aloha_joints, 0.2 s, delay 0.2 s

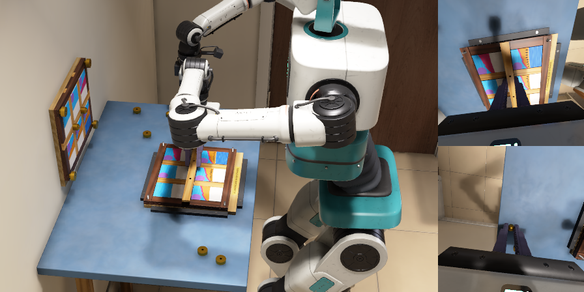R joints 77 62 -96 104 -100 76 -136, 430 -319 18, 0 0 -100, 0 100 0, 16. L joints 80 -1 -96 87 -100 97 -1, 381 -21 49, 0 23 -97, -100 -1 0, 19. Torso joints 309. Base. Camera 174 1424 1207, 8 -79 -60, -99 -11 1
[1.400, -0.012, -1.678, 1.519, -1.742, 1.688, -0.014, 0.15, 1.352, 1.080, -1.669, 1.819, -1.744, 1.319, -2.372, 0.13, 0.309, 0.000, 0.000, 0.000]

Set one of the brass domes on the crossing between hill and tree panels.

[1.397, -0.009, -1.689, 1.535, -1.764, 1.676, -0.002, 0.07, 1.352, 1.080, -1.669, 1.817, -1.744, 1.319, -2.373, 0.06, 0.309, 0.000, 0.000, 0.000]
